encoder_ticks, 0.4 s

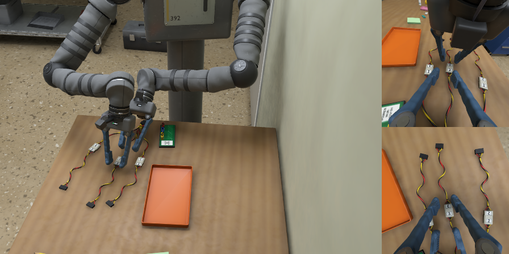R joints 25 42 -37 119 78 -127 -66, 484 -284 33, 28 -14 -95, -42 -91 1, 31. L joints 61 -10 -112 97 33 -103 -47, 417 -242 38, 77 -35 -54, -41 -91 0, 33. Camera 1490 -184 971, -77 11 -63, 13 99 1
2328,2531,1632,3404,2935,601,1292,31,2739,1930,769,3149,2427,877,1509,33

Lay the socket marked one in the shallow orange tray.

2397,2491,1571,3444,3055,477,1415,31,2531,2016,948,3294,2547,406,1679,33
